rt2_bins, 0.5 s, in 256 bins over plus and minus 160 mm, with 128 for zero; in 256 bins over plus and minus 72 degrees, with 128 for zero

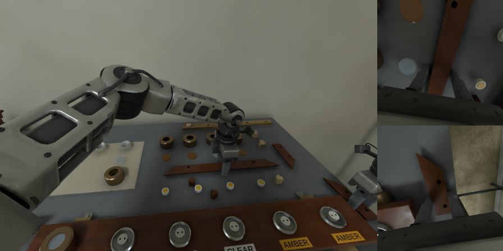R 551 -296 816, 0 0 -100, 53 -85 0, 35. L 537 90 814, 0 0 -100, -87 -50 0, 52. Base. Head 24 33. Camera 121 36 1247, 77 34 -54, 41 -91 0

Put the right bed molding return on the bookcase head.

0 128 128 131 128 128 128 197 128 128 131 128 128 128 255 128 128 128 128 128
